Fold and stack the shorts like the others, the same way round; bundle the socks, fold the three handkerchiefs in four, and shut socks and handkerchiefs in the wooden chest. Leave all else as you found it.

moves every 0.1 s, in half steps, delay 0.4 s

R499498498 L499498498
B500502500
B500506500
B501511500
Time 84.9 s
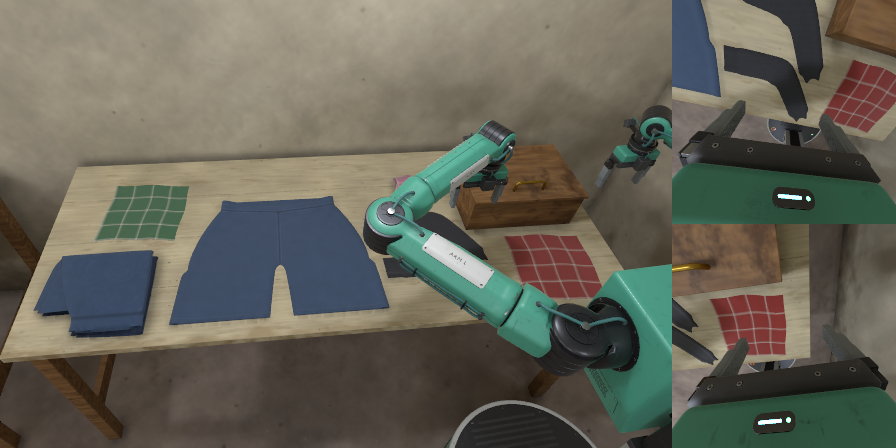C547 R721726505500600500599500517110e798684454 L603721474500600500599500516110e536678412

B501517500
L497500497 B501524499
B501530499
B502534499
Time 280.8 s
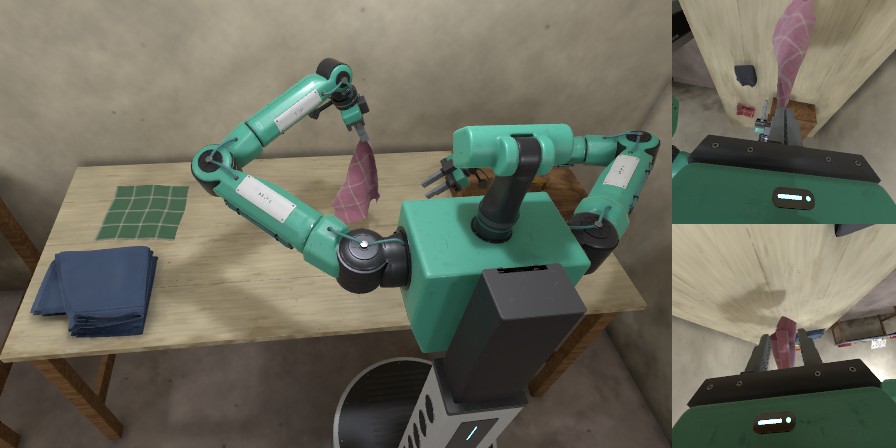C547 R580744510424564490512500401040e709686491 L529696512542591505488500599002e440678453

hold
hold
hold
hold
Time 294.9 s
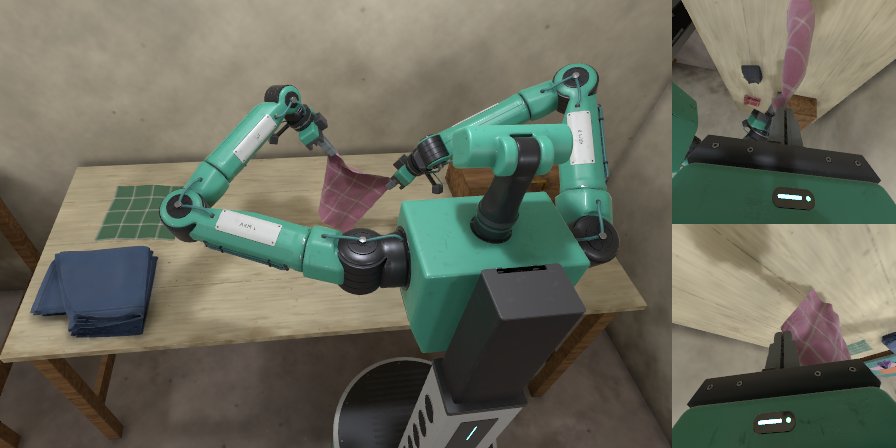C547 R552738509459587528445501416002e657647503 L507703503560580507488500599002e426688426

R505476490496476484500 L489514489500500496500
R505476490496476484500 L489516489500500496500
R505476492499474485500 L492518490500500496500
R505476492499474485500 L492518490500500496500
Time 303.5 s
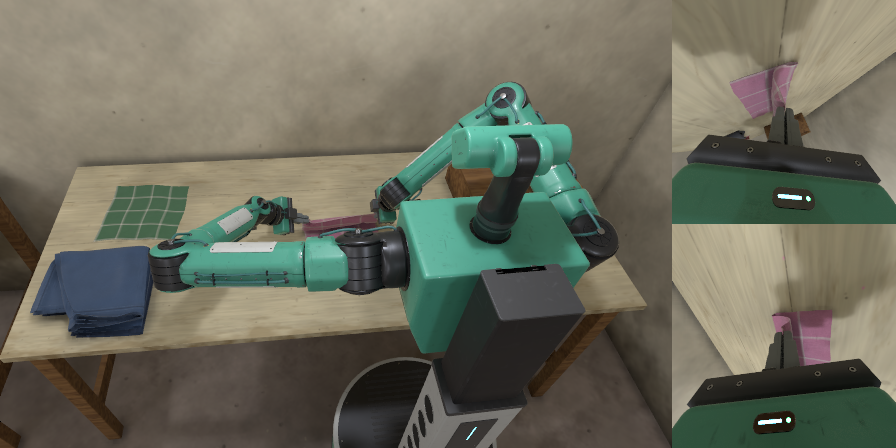C547 R546774510486588545511547412002e621664506 L488774504566560545490448585002e423701401

R504522483516500502500e488546502 L504522483518500502500
R505514490511500500500e494534502 L503512490511498502500
R504508494506500500500e498528501 L502508493507498502500
R503508492506500500500e498526501 L506508493507500502500
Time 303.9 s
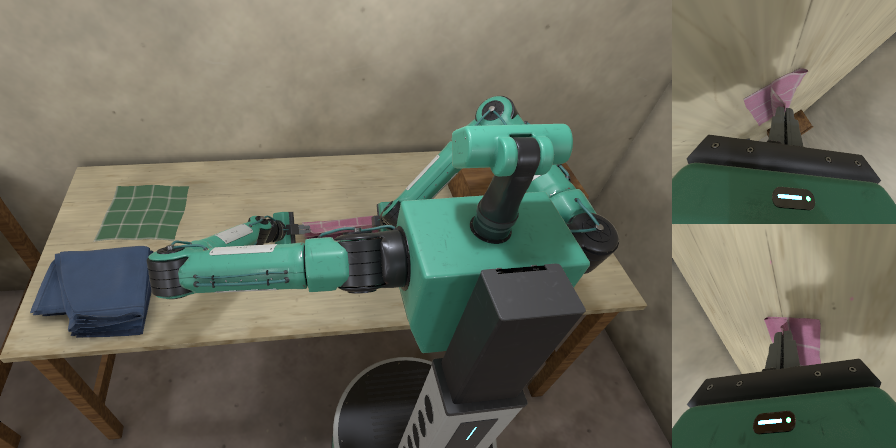C547 R547781505484578560510562422002e616678507 L489781499565552556491432573002e423703397

R503508492506500500500e496524500 L508506493507502502500e505524490
R503508492507500502500e496522500 L505506492507500502500e509534477
R503506492507500502500e497522499 L498508490507498502500e508534471
R502504495 L495504493e505522481
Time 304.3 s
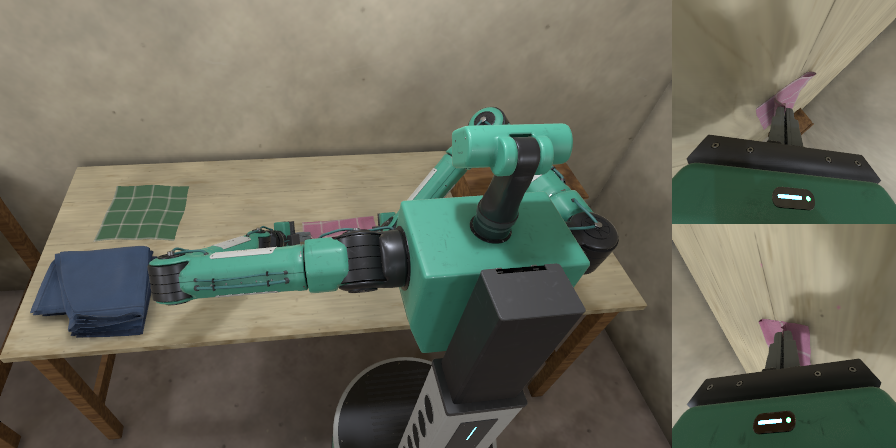C547 R547784503483574565509567426002e615684508 L489784497564548560491427568002e423705395

L497500497
hold
hold
R503498497
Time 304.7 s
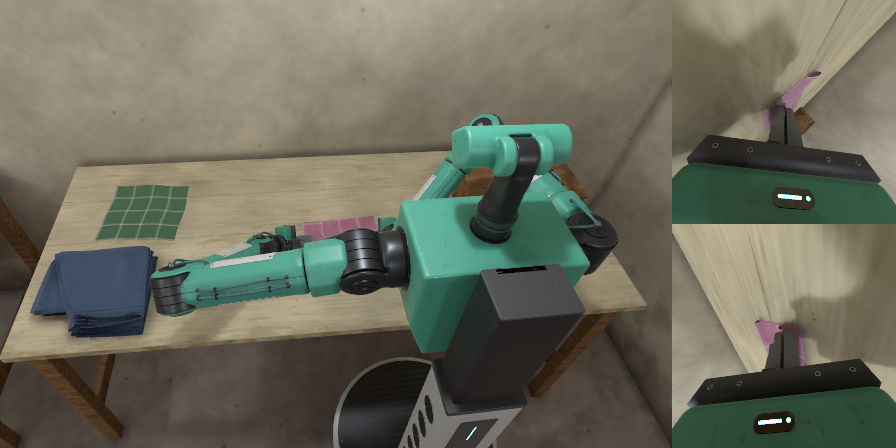C547 R547787502483570569509571430002e615689507 L490786496564546562492424564002e424711390

R503498497500500500508 L501498497500500500510
R503498497 L500498496500500500508
R503498497500500500516 L500496496500500500508
R504496494 L502496493e502504493
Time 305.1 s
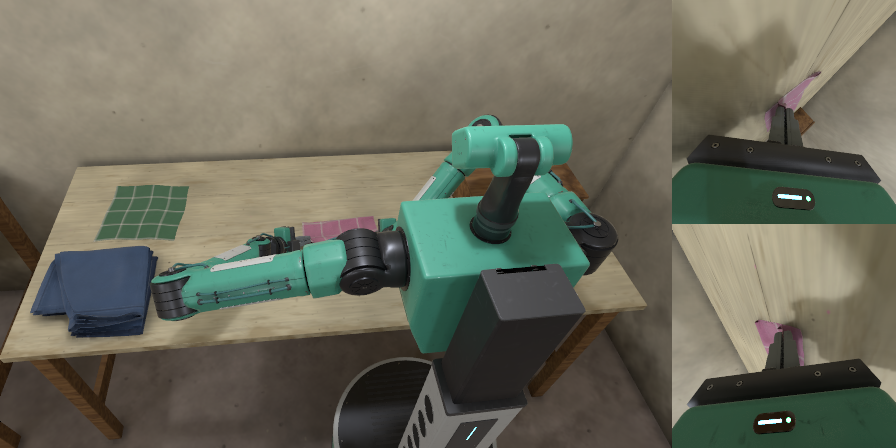C547 R547787502483570569509571430002e615689507 L490787496564545562492423564002e425711390

R505496492 L498496490e502504489
R508494488 L492496484
R513492484 L486494480
R519488482 L481490477
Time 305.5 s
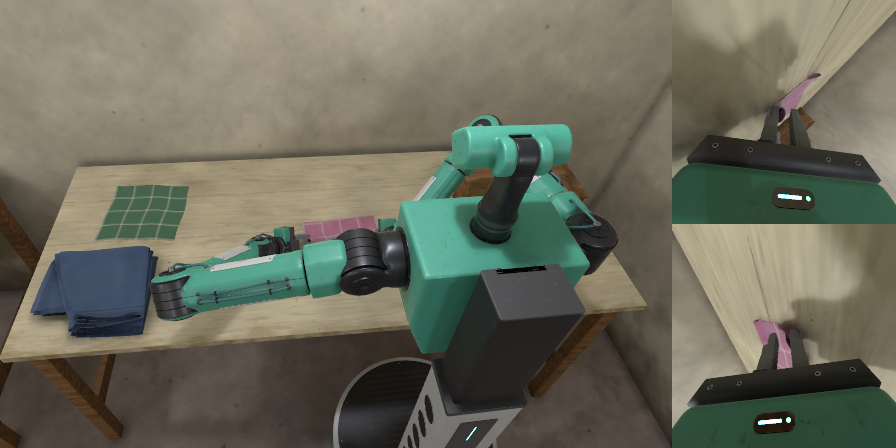C547 R548787501483571569509571430018e615689507 L490786495564545562492423564018e425711389

R523484481500500500503 L475488475500498500503
R524482484 L476486477
R525482488 L482486481501500502500
R526482494494500502500 L489486489501508513500e497480493
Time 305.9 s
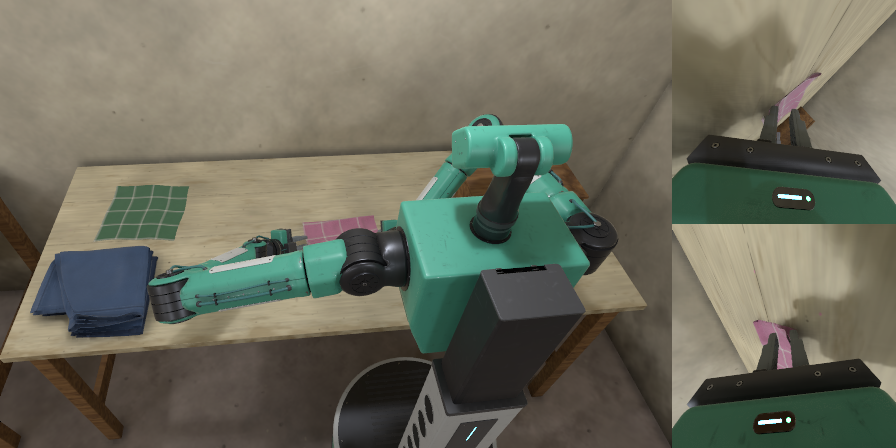C547 R550785498483571569509571430018e615688508 L487785492564545562492424564018e424708386

R525482497486498503500 L498488494499516526500e493466515
R523482500482496505500 L502488499500520532500
R523480500482496505504 L503486501500520532504
R525478499484496504500 L503482501500520532500
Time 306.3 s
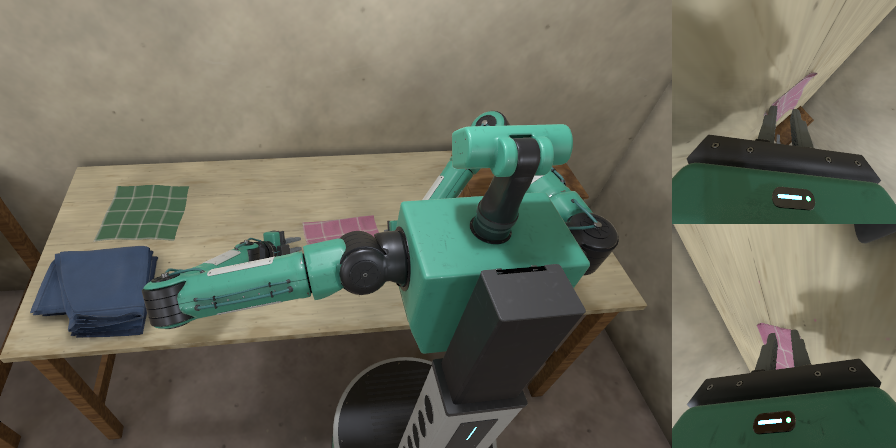C547 R555782496482572567509569429021e619686509 L483783488564548561496423564021e424704382

R525474499484496504504 L501482502500518532500
R527472498482496505500 L501482502500520534500
R528472500482498505500 L500484504500520534503
R530474501482498505500e561464496 L501484508500518532500e503540497
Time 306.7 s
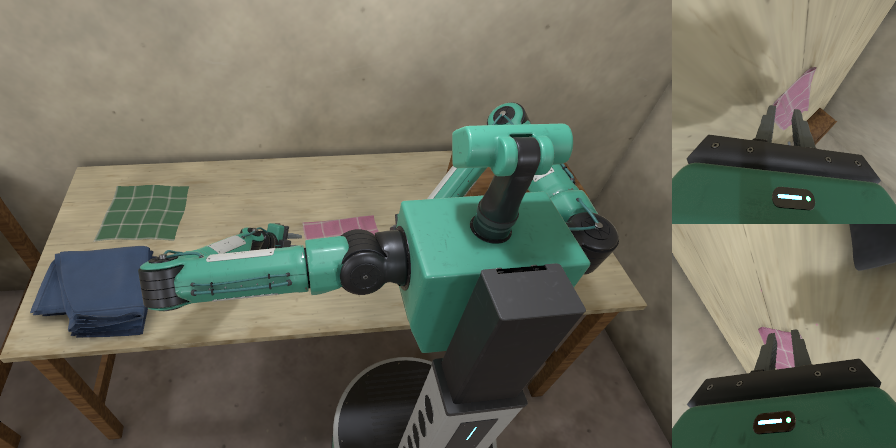C547 R560778496479579557509560421025e631680511 L483781489558563552524426563025e423695388

R530474501482496503503 L501484508500518532500e505552496
R530472501484496502500 L498484507498520535500
R530470501484496504500 L499484509500520534500
R532472500482496505500 L501488508500518532500
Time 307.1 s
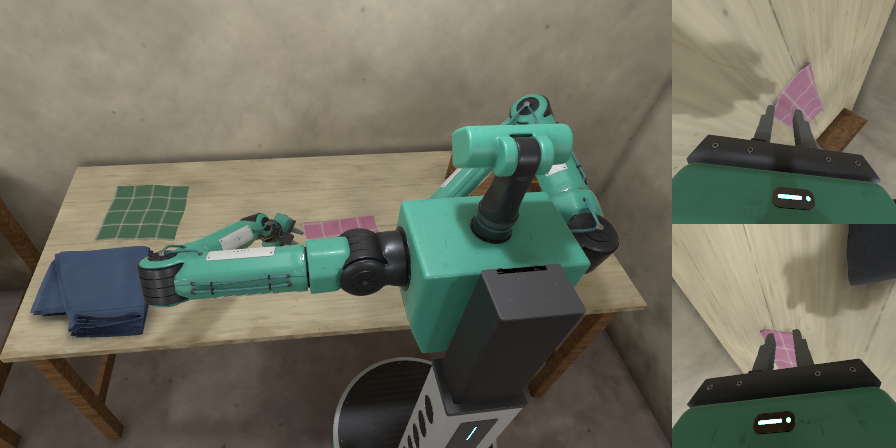C547 R566772496475585546509550414026e645673511 L483777491548576544549435558028e423697388

R533472502482496505500 L501490508500518532503
R533472502491488499500 L504490509495518526500
R535474502500478494504e535452480 L507490508491518516503
R536474504503472492500 L507490508490518512500
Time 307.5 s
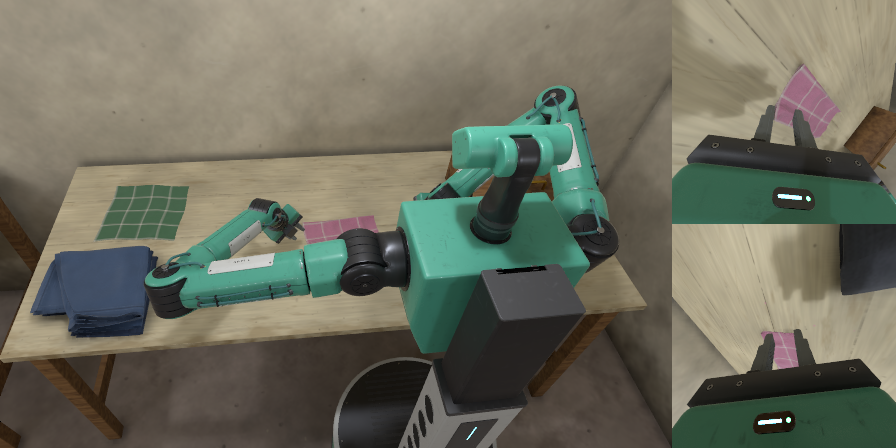C547 R571767497472589536511540409029e655667510 L482775492536585538569448550028e424706389

R539472507505472492500e545464477 L507492506490518512500
R541472508505472492500e553482477 L510492509488516513500
R542474510505472492503e560492477 L511492511488516513500
R542474510505472492500e562498476 L511492511490518512500
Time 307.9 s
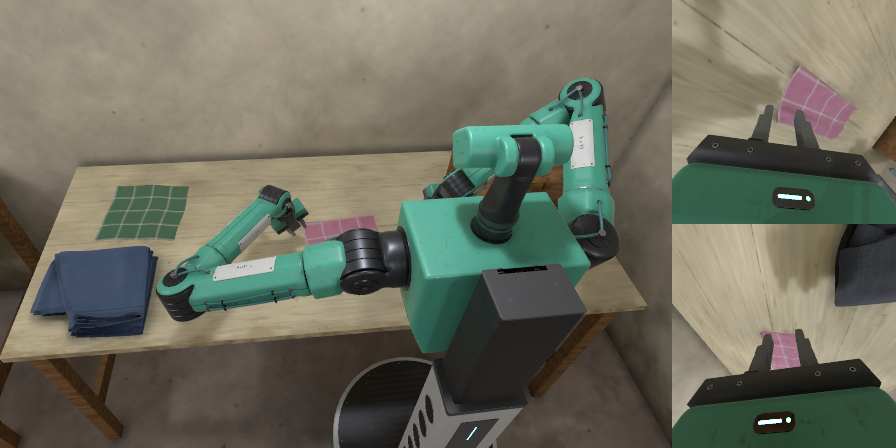C547 R579761498470591528522535409033e667659506 L482773495525592530583463542032e426717394

R541472508505472492500e567502474 L510494509490518512503
R544472509505472492500e566504471 L511492511490516512500
R547474510505472492503e565506469 L511492513490516512500
R547472510503472492500e564512467 L512494515488516513500
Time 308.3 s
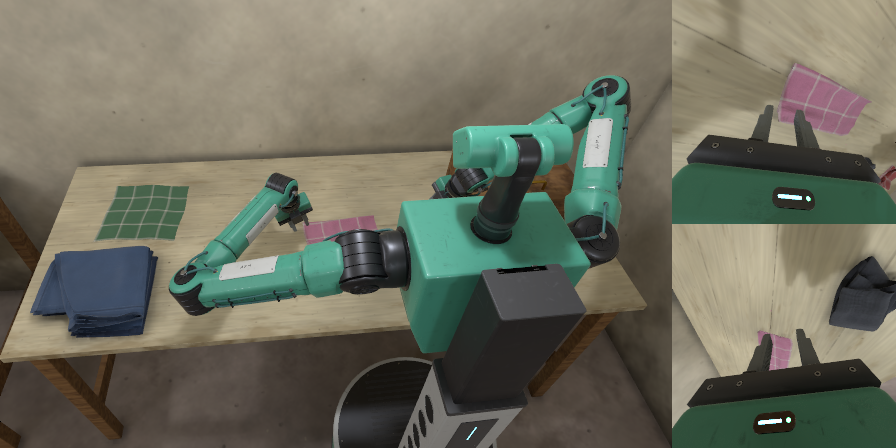C547 R587756500470592525543537418036e678654500 L484772497520596520591475533032e429726403

R547472510503472492500e564516467 L512496515488516513500
R549474511505472492500e557508463 L514496514490516512500
R547474512505472492500 L511494513490516512500
R530482506504482494500 L507496508495510508500
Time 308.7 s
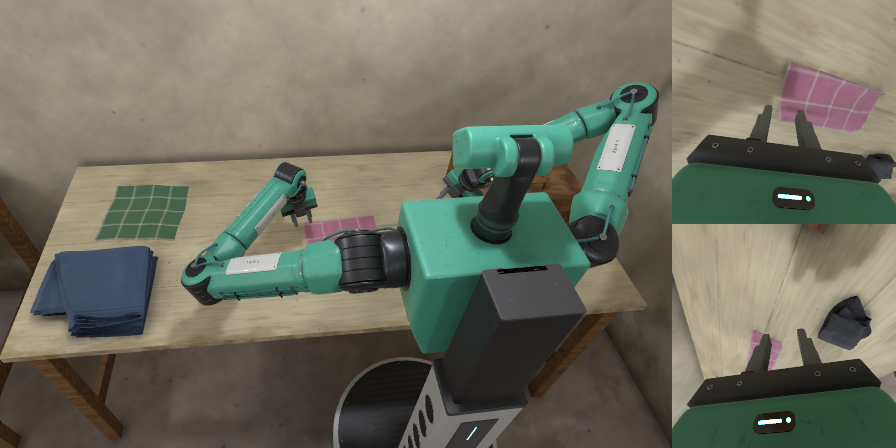C547 R596750502471593523562536430039e693654494 L485771500512599510596486523035e432731414

R511492500501494497500 L503498503499504503500
hold
L499498498
hold
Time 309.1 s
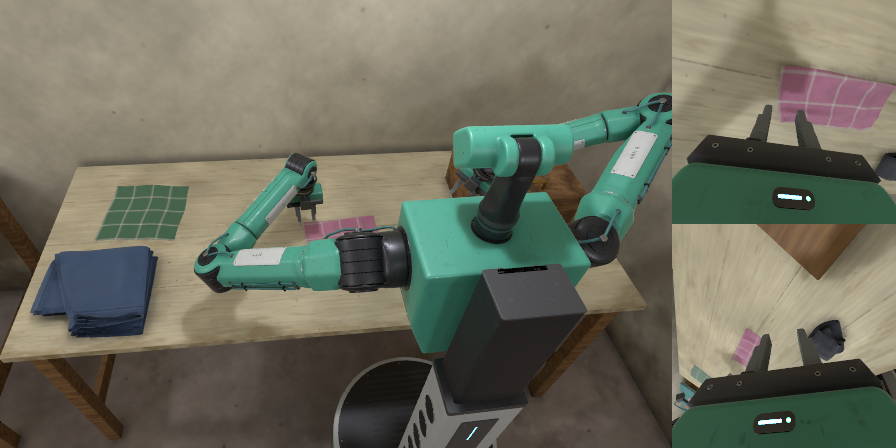C547 R606744505472594520576535445039e706656486 L488770503504600501599496513035e437734425

hold
hold
R501500497
hold
hold
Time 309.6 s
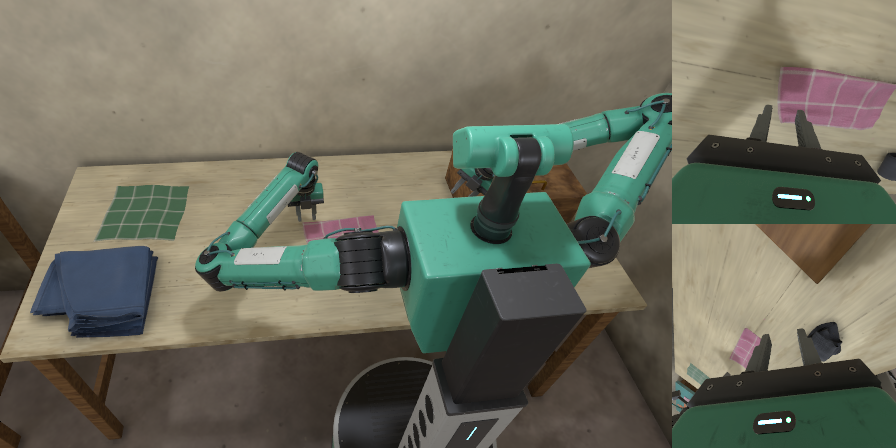C547 R606744505472594520577534446039e707655484 L488770503504600501599496512035e437735426

hold
R527494486499494498500e534526483 L503512497
R551488472499488496500e562536459 L502526495500498500500
R563484468499486496500e565528447 L504528494500496500500
R563484468499486496500e559518441 L504528494500496500503
R559486471497486497500e561536440 L502528495
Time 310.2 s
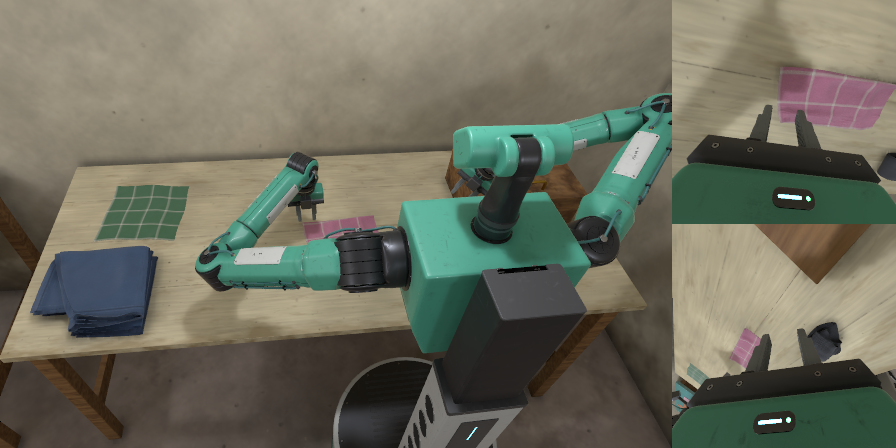C547 R608744504473594519578533447039e710657483 L488771503504600501599496512035e438735426

R559488471496486495500e558542439 L502528495500498500500
R562486472498486494500e554534434 L503524497
R562484472499486496500 L503524497500496500500
R563484474499486496500 L501522497
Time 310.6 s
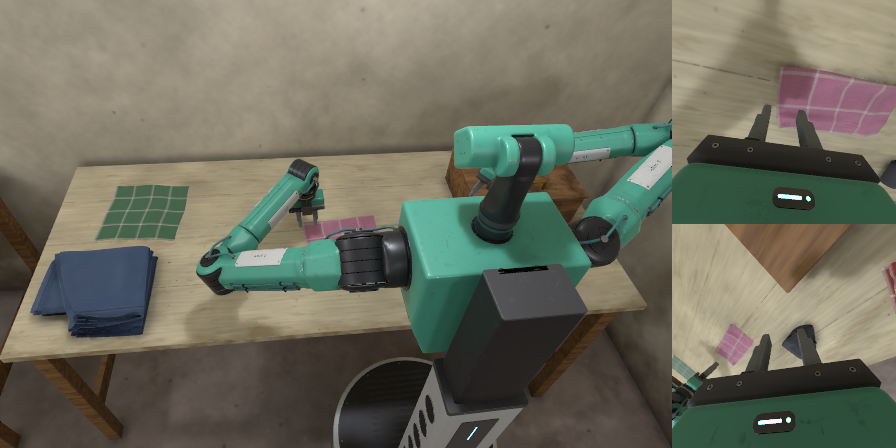C547 R620741498473595515583531454039e721662473 L488777503504600501599496514038e438736425

R563484474496486495500 L501522497501498502500
R564484476497486493500 L499522498
R564484478497486493500 L499520498
R564484478497484493500 L499520498
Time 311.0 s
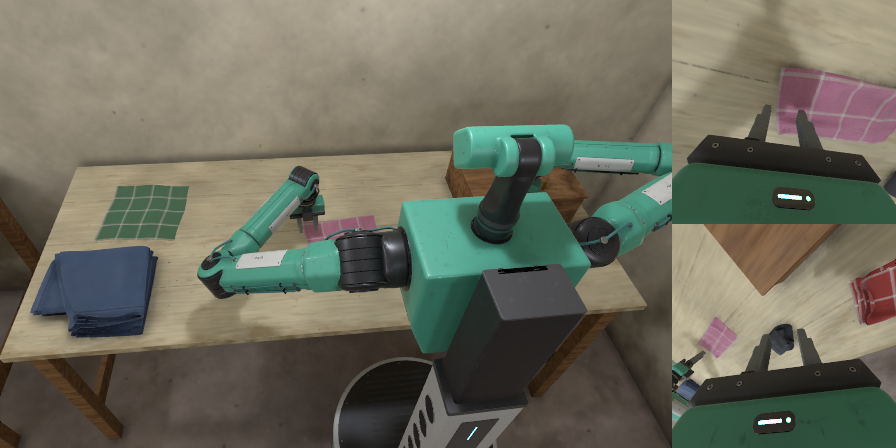C547 R633738493474596511589528463039e733670458 L489783502504600500599496516038e439738423

R565484479499484492500 L502518499
R565484479499486492500 L502518499
R561484481497486493500 L499516498
R538490488
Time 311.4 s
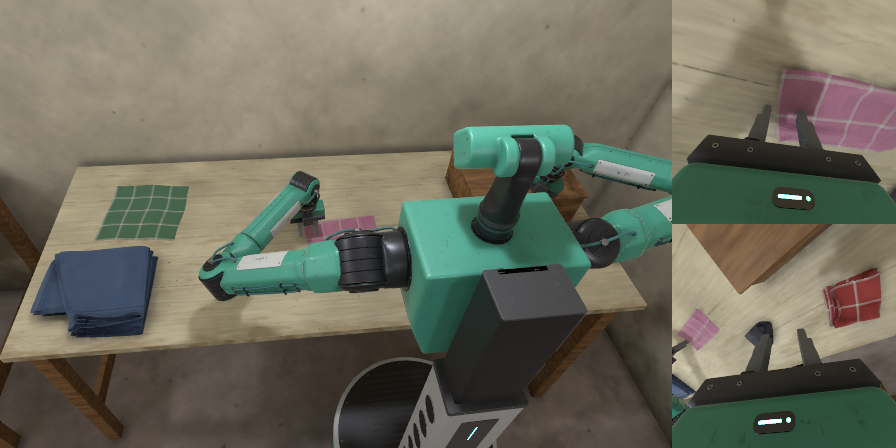C547 R647735488478597507593523472039e741679443 L489788502503600501599497517038e439740423

R512496498499498496500
hold
R497498499
L499506498499498498494
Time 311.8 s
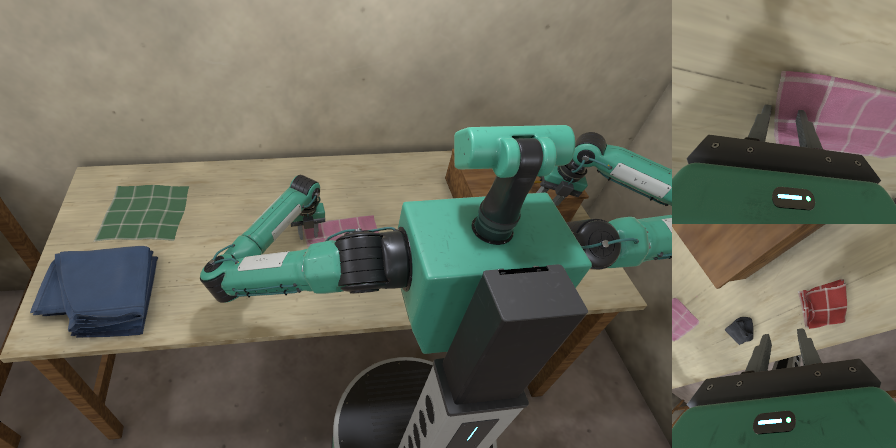C547 R661732484482598503597519483039e745690428 L489791502503600501599497517038e440741422

L501506497
L504508499499500498489
L508506499
L511506500499500498494
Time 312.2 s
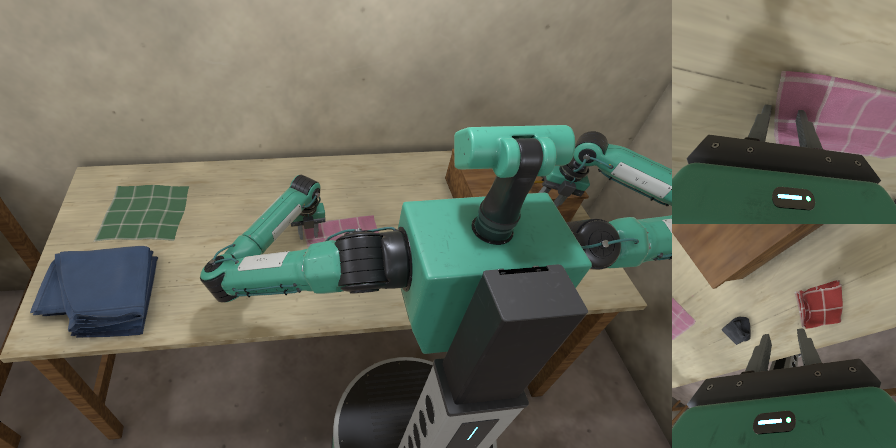C547 R661732484483598503597517483039e745690428 L489791502503600501599497517038e440741422

L510508498
L507508497500500500495
L507508497
L506508498499502498495e508510499
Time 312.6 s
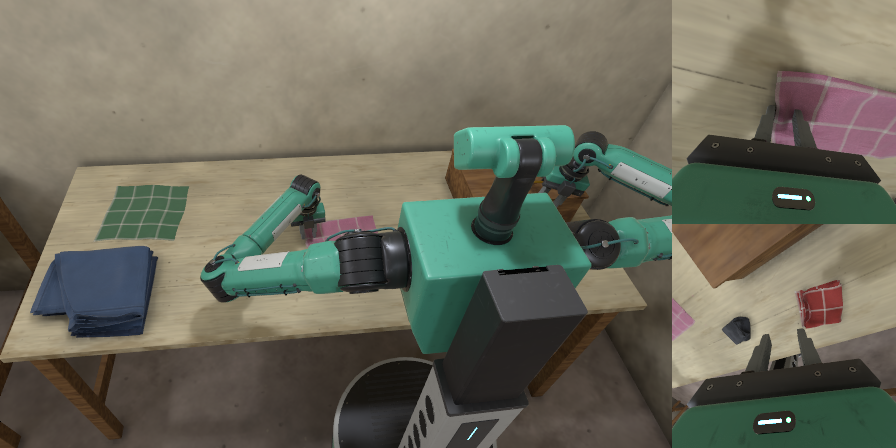C547 R661732484483599503597517483039e745690428 L489791502503600501598497518021e440741423

Le508510499
L503508497500500500497
L506508498
hold
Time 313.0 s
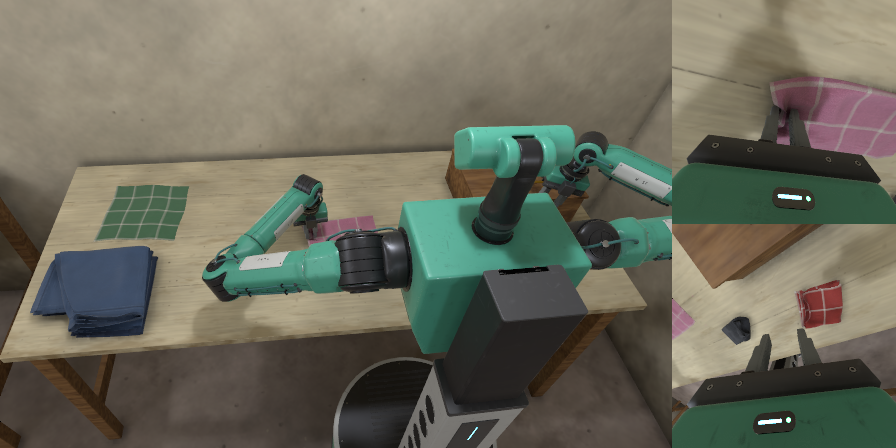C547 R661732484483598503597517482039e745690428 L491791503503600501598497517011e441742424

L504508499
L506506498
L505500496
L503492497
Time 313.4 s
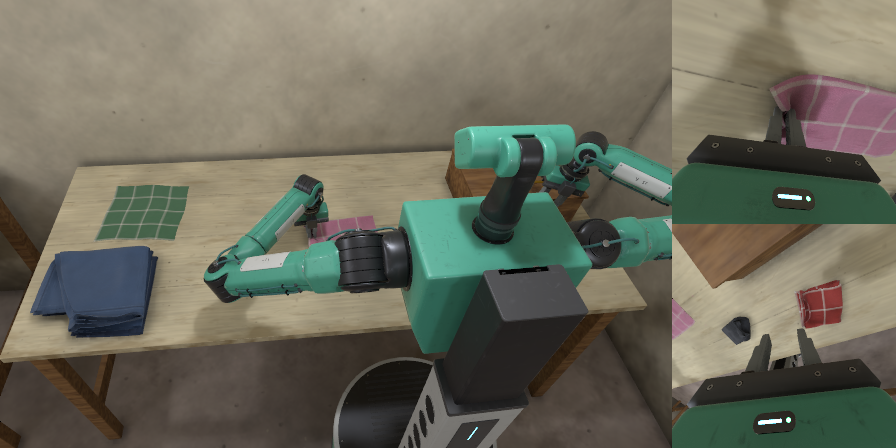C547 R661732484483598503597517483039e745689428 L492791503503600501598496517007e442743423

L504484499500500500495
L506474500
L511470500
L513468501
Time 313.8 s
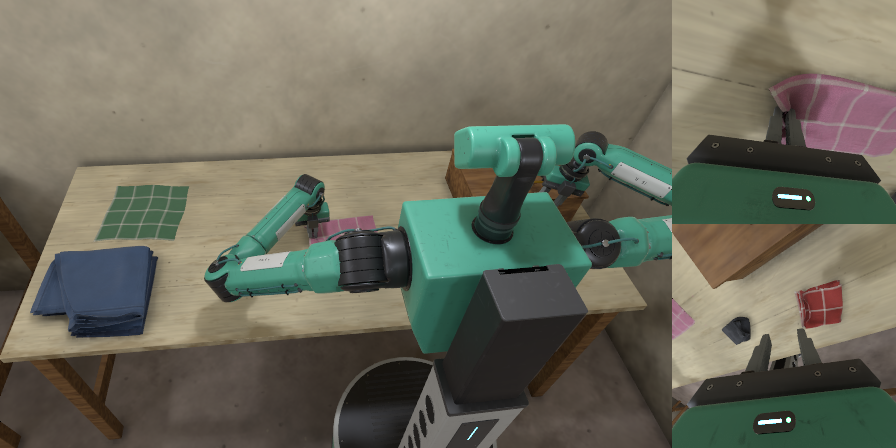C547 R661732484483599503597517482039e745689428 L492791503503600501598496517007e442743424

L518466502
L520464501
L513476501
hold
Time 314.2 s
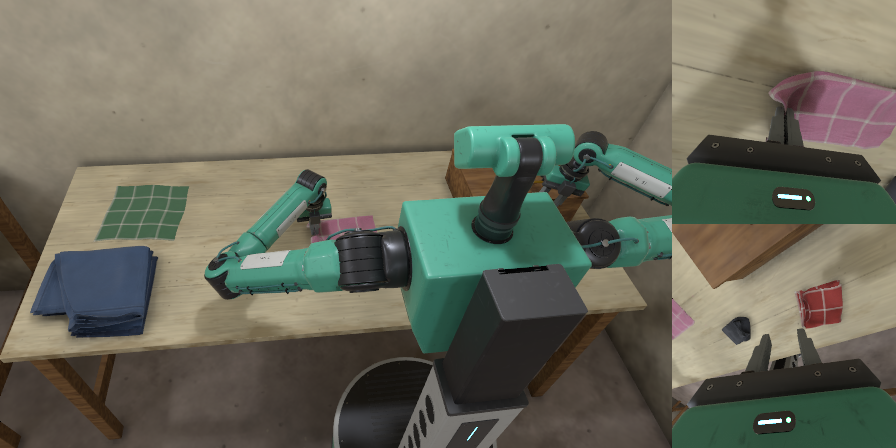C547 R661732484483599503597517482039e745689428 L494785503503600501598497517003e442742425

hold
hold
hold
hold
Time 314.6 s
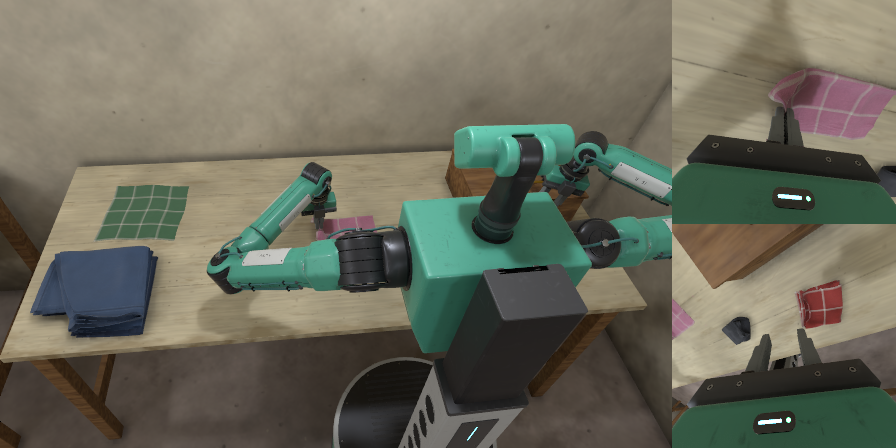C547 R661732484483599503597517483039e745689428 L497780504503600501598497517003e443742429

hold
L497500499
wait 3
L508482499498500507500
L518468502498500516500e513492544
L525464503496500519500e513480555
L527466503496500519500e511474558
